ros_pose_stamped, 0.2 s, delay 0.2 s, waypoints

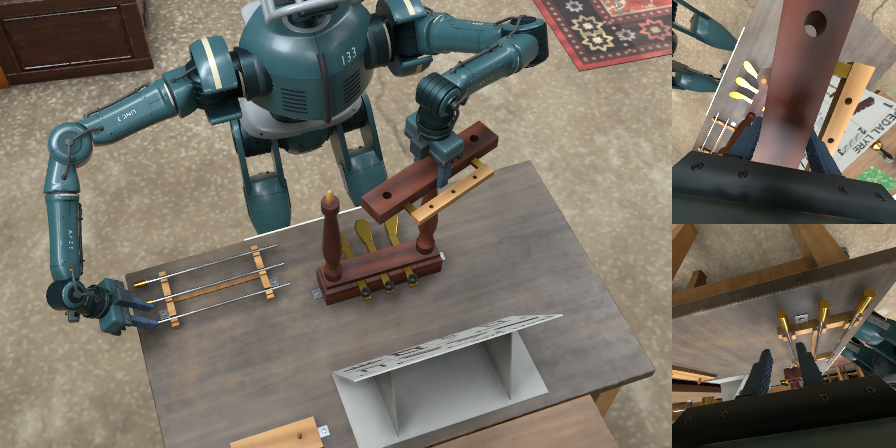R 362 -481 73, 1 65 -76, -100 0 -1, 34. L 440 120 421, 0 1 -100, 94 34 1, 56. Base. Camera 1405 -355 1750, -56 16 -82, 31 95 -2
right_pose: {position: {x: 0.3617, y: -0.4810, z: 0.0730}, orientation: {x: -0.663, y: 0.663, z: 0.243, w: 0.248}}
right_gripper: {position: 0.0336}
left_pose: {position: {x: 0.4398, y: 0.1199, z: 0.4207}, orientation: {x: -0.574, y: -0.819, z: -0.004, w: 0.000}}
left_gripper: {position: 0.0558}
base: {forward: 0.0000, left: 0.0000, turn_left: 0.000}

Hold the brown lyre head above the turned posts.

right_pose: {position: {x: 0.3610, y: -0.4811, z: 0.0732}, orientation: {x: -0.663, y: 0.663, z: 0.243, w: 0.249}}
left_pose: {position: {x: 0.3887, y: 0.0482, z: 0.4159}, orientation: {x: -0.693, y: -0.721, z: -0.002, w: 0.002}}
left_gripper: {position: 0.0458}
base: {forward: 0.0000, left: 0.0006, turn_left: 0.000}
